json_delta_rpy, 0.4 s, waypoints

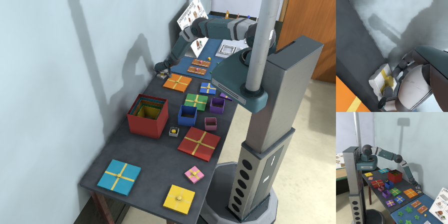R 735 9 14, 21 -32 -92, 89 45 4, 13, tips 17 26 107, 18 65 108, 6 44 74. Base. Camera -520 913 1213, 56 -42 -71, -63 -78 -4

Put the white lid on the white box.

{"arm": {"position": {"x": 0.6, "y": 0.1, "z": -2.8}, "rotation": {"roll": -0.1, "pitch": -0.2, "yaw": -0.1}, "grip": 0.06, "thumb": {"thumb_x": 0.8, "thumb_y": 4.9, "thumb_z": -0.3}, "index": {"index_x": -0.1, "index_y": -5.2, "index_z": 0.0}, "middle": {"middle_x": 0.0, "middle_y": 0.0, "middle_z": 0.1}}}
